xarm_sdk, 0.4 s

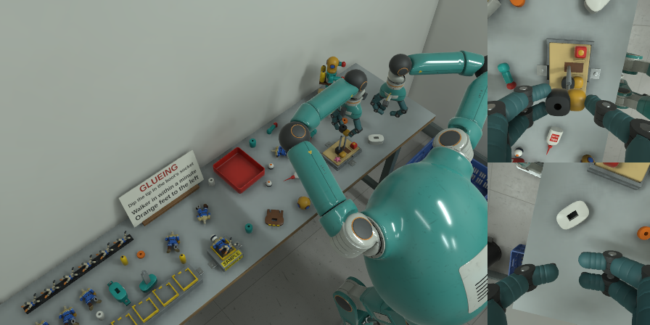R 389 -316 120, -1 -1 -100, 93 36 -1, 19, tips 0 -19 130, 12 17 131, -12 17 131. L 429 -132 141, 0 0 -100, -100 0 0, 36, tips 0 25 145, 12 -27 146, -12 -28 146. Base. Camera -233 862 1475, 47 -38 -80, -65 -76 -3
right.set_servo_cartesian([389.3, -315.5, 120.2, -179.4, 0.3, 111.1])
right.set_gripper_position(129)
right.move_thumb(0.0, -18.7, 129.9)
right.move_index(11.5, 17.5, 130.9)
right.move_middle(-11.5, 17.4, 130.8)
left.set_servo_cartesian([428.5, -131.6, 141.3, -179.8, -0.1, -89.8])
left.set_gripper_position(243)
left.move_thumb(0.0, 25.4, 145.0)
left.move_index(11.5, -27.0, 146.1)
left.move_middle(-11.5, -28.3, 146.3)
base.move(0.0, 0.0, 0.0)

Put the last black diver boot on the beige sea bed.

right.set_servo_cartesian([389.3, -315.6, 120.2, -179.4, 0.3, 111.1])
right.set_gripper_position(131)
right.move_thumb(0.0, -19.0, 130.2)
right.move_index(11.5, 17.3, 130.9)
right.move_middle(-11.5, 16.8, 130.7)
left.set_servo_cartesian([423.4, -138.8, 140.2, -180.2, 0.2, -89.7])
left.set_gripper_position(143)
left.move_thumb(0.0, 15.4, 142.3)
left.move_index(11.5, -19.9, 144.8)
left.move_middle(-11.5, -20.1, 144.8)
base.move(-0.1, -0.1, 0.0)
